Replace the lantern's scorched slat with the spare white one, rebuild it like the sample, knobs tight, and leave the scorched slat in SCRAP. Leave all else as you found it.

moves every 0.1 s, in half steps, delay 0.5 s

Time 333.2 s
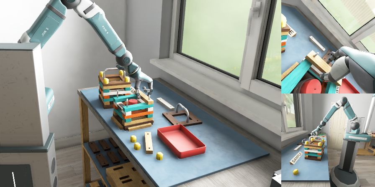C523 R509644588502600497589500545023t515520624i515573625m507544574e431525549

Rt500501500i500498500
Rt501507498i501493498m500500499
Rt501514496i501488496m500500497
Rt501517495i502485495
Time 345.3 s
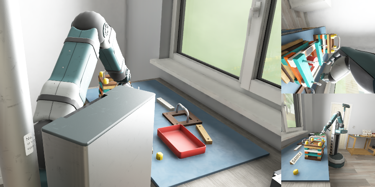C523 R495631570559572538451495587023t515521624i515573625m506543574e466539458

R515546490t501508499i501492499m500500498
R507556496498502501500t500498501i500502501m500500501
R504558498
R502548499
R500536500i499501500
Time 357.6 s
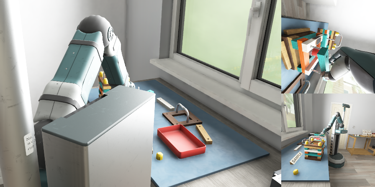C523 R503636566569554548446494584013t515526624i516564625m506544563e469542459

R557522430497514504500
R560534422497514504500
R560536417497516504500
R556538415497516504500
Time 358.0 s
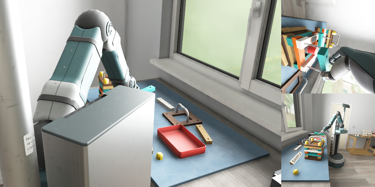C523 R505629564570554547447494585013t515526624i516564625m506544563e469538456

R553538414496516502500
R552538412496516502500
R548538410497516504500
R543538408496516505500
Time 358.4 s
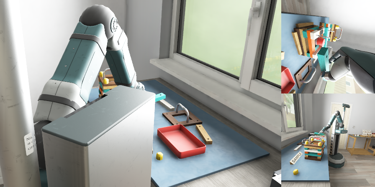C523 R516633549572557539456494590013t515526624i516564625m506544563e473534451

R540538407496516505500
R538538406497518504500
R533540407497518504500
R528540405497518504500
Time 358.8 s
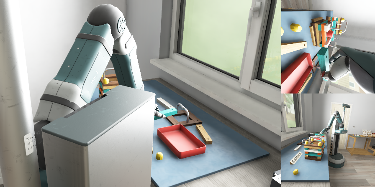C523 R527642530575559529467495594013t515526624i516564625m506544563e479533448

R523544405497518504500
R519554414497516504500
R513562429497514504500
R508562457
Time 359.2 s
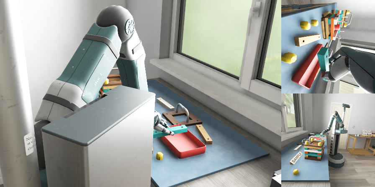C523 R535650510576562519479496598013t515526624i516564625m506544563e485533445

R505558484
R504544498
R502528499
R500512500
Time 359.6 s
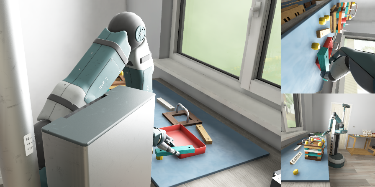C523 R539661491576565509490497599013t515526624i516564625m506544563e492537443

hold
hold
hold
R501500502500506512500t501514496i502486496m500501500
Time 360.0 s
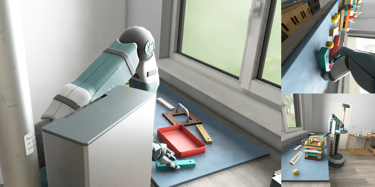C523 R540672487576565507493497600013t515526624i516564625m506544563e499547448

R503498501500514525500t501513497i502487497
R505496502499518532500t501512497i501488497
R505496502499520532500
R505498502501518527500i501488496
R504498503503516521500t502508498i502491497
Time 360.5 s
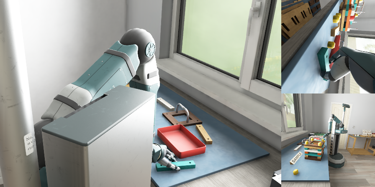C523 R540673487576565507493497600013t515526624i516564625m506544563e499548448

Rt501503499i500497499
R500500500500504504500t501499500i500501500
Rt501497500i500503500
R500500500500500500500t501495500i500505500
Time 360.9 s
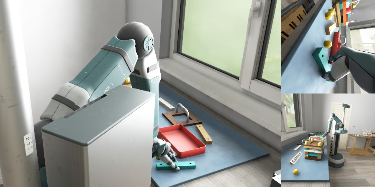C523 R540673487561579499505497600013t514526624i515564626m506545563e498543445

Rt501490500i500512500m500498503
Rt502490500i500509500m500498507
Rt502491501i500505500m500498508
Rt502494501m500500506
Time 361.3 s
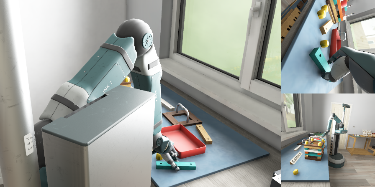C523 R540673487552585495513497599015t513525624i515565625m506545563e497541444

Rt502496501m500501505
Rt503497500
Rt503498500
Rt503499500
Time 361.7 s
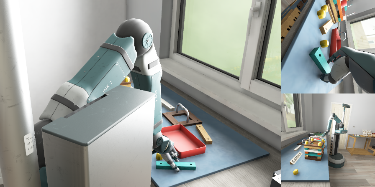C523 R540673487552585495513497599027t514518624i515575626m506543566e497541444

Rt503500500
hold
R498498501t503501500
R498480501t503502500
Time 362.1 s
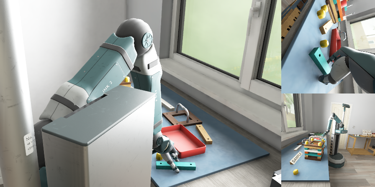C523 R540672487552585495513498599031t514513624i515576625m506543573e497541444

R500458500
R500430500t499504500
R500412504t498505500i500497500
R497412524500496500500t498505500
R496424550500492500500t499502500
R492450577500488500500t500506499i501493499m500500498
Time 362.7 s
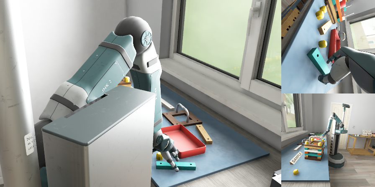C523 R540670487552585495513498599030t517514624i515576625m506543574e497540443

R487472594497484499500t500501500i500498500m499500500
R482482601499484498500i500501500m500500501
R476482602500484500500
R471484600500484500500
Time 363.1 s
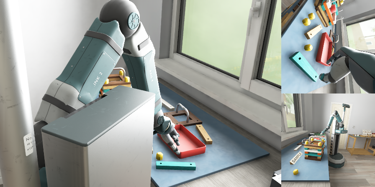C523 R540652491552585497511497599024t515519624i515573625m506543574e488528435

R467484598500484500500
R462484596500484500500
R459482596502486499500
R454484596502486499500
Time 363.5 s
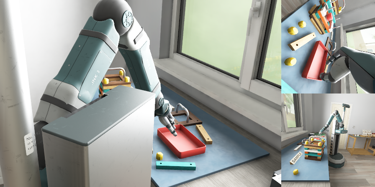C523 R537646511553585502500498600022t515521624i515572625m506543574e484527438

R451486593500486500500
R449484590500486500500
R446484589500486500500
R443484588502486499500
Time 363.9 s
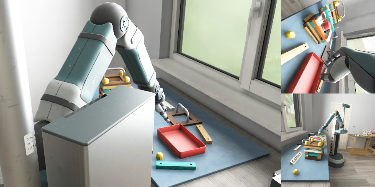C523 R530642532553585507488499599023t515521624i515573625m506543574e481532445

R440484586502486499500
R436484583500486500500
R432484580500486500500
R431486579502486499500
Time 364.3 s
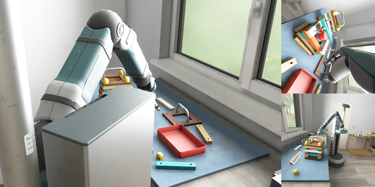C523 R521639552551585512478499598023t515521624i515573625m506543574e477537453

R430486577502486499500
R430486572500486500500
R431486565500488500500
R444490551502490499500
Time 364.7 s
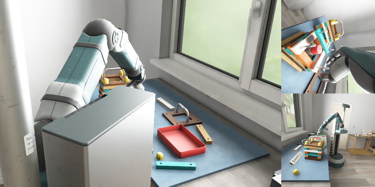C523 R508635570550585517468500595023t515521624i515573625m506543574e473545460

R458494536502492499500
R478496519
R491498505
hold
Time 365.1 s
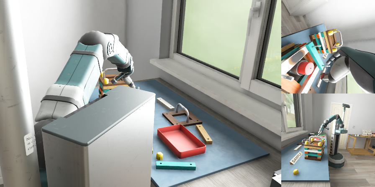C523 R493632587549585522459500591023t515521624i515573625m506543574e468555468

hold
R500520500t500501500i500499500
R502542499t500505499i500495499m500500499
R503558501t500501500i500499500m499500500
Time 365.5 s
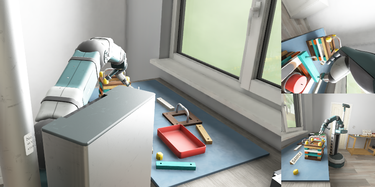C523 R486631593548584524455500589023t515521624i515573625m506543574e464562472

R500564500t500506499i500494499m500500499
R500558500t500499500i500501500m500500501
R500546500t500505499i500495499m500500499
R500524500t500498501i500502501m500500501
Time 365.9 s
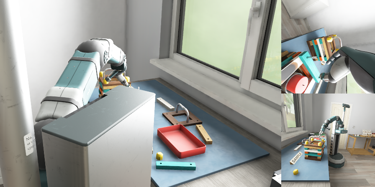C523 R486634593548584524455500589022t515521624i515572625m506543574e464562472

hold
Rt500497501
Rt500505500i500495500
R500500500
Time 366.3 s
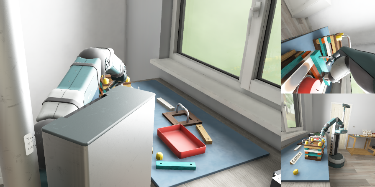C523 R486646593548584524455500589017t515524624i515569625m506543574e465569474

Ri500494500
Rt500501500i500499500
Rt500506498i500493498m500500499
Rt501512497i501488496m500500497
Rt501516496i502484495
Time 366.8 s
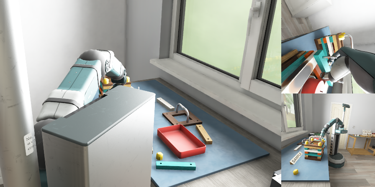C523 R486648593548584524455500589018t515524624i516570626m506543575e465571474

Rm500500497
Rt501516496m500500497
Rm500500497
Rm500500497
hold
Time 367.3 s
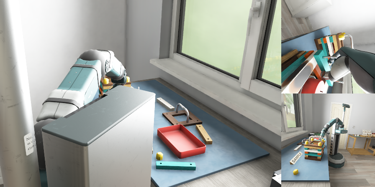C523 R486648593548584524455500589013t515527624i515565625m506543574e465571474

Rm500500497
hold
Rm500500497
R500496500
R500484500m500501497
R500468500
R499458498
R499456498
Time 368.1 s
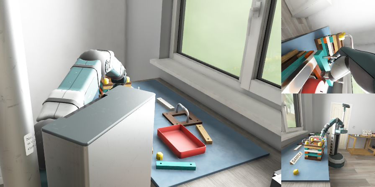C523 R486648593548584524455500589012t515527624i515565625m507544566e465571474

R500456500
R500458500
R500458500
R500464500
